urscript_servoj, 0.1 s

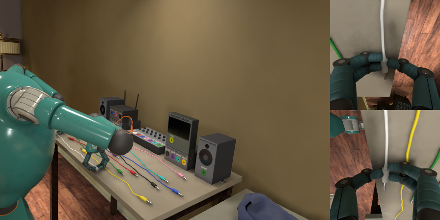R joints 59 55 -66 134 67 -99 87, 289 -180 0, 1 -12 -99, 100 2 1, 6, tips 0 -11 128, 12 12 129, -12 12 130. L joints 59 95 -79 133 73 -69 58, 280 383 0, -2 14 -99, -100 -2 2, 6, tips 0 11 128, 12 -11 129, -12 -12 130. Torso joints 485. Base. Camera -195 -1177 554, 65 73 -22, 76 -64 9
servoj([1.0256, 0.9616, -1.1476, 2.3346, 1.1678, -1.7219, 1.5134]) # right
rq_move(243) # right
set_thumb([0.000, -0.011, 0.128]) # right
set_index([0.012, 0.012, 0.129]) # right
set_middle([-0.012, 0.012, 0.130]) # right
servoj([1.0344, 1.6650, -1.3702, 2.3151, 1.2732, -1.2108, 1.0051]) # left
rq_move(244) # left
set_thumb([0.000, 0.011, 0.128]) # left
set_index([0.012, -0.011, 0.129]) # left
set_middle([-0.012, -0.012, 0.130]) # left
set_torso([0.485])
set_base([0.000, 0.000, 0.0000])

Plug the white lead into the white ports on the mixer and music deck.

servoj([1.0557, 0.9431, -1.1296, 2.3390, 1.2071, -1.7507, 1.5351]) # right
rq_move(255) # right
set_thumb([0.000, 0.003, 0.118]) # right
set_index([0.012, 0.000, 0.123]) # right
set_middle([-0.012, -0.002, 0.122]) # right
servoj([1.0583, 1.6686, -1.3517, 2.3352, 1.3015, -1.2432, 1.0144]) # left
rq_move(255) # left
set_thumb([0.000, -0.004, 0.118]) # left
set_index([0.012, 0.000, 0.123]) # left
set_middle([-0.012, 0.002, 0.122]) # left
set_base([0.000, 0.000, -0.0001])
